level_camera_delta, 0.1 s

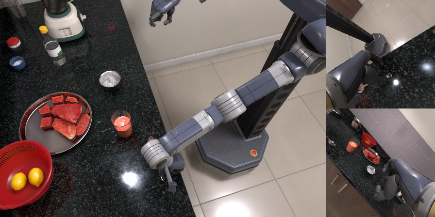R -24 700 841, -31 94 -13, -74 -33 -58, 29, tips 16 16 107, 16 77 108, 6 43 74, -10 40 66, -21 39 59. L 11 931 292, -31 95 -5, -87 -31 -39, 37, tips 15 -21 124, 24 -73 126, 7 -73 125, -10 -40 66, -21 -39 60. Camera 954, -1 85 53, 100 1 0

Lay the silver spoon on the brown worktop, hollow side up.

R500500500500500500501t500500500i500500500m500500500r500500500l500500500 L502496501500500500525t500512500i500483499m500487500r500500500l500501500
